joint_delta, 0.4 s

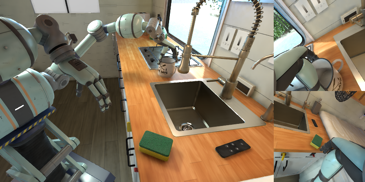R joints 131 8 -85 92 -86 96 -96, 447 75 1060, 0 0 -100, 100 0 0, 96, tips 15 -12 123, 21 106 124, 4 106 125, -13 107 122. L joints -18 128 18 73 98 -69 48, 546 604 1010, 0 0 -100, -68 -73 -1, 96, tips 15 10 123, 21 -103 125, 4 -104 125, -12 -104 122. Torso joints 173. Camera 731 -194 1336, -36 75 -56, 90 44 1

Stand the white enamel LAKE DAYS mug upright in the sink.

L499495496510493507509493t500497501i500503500m500508500r500508500
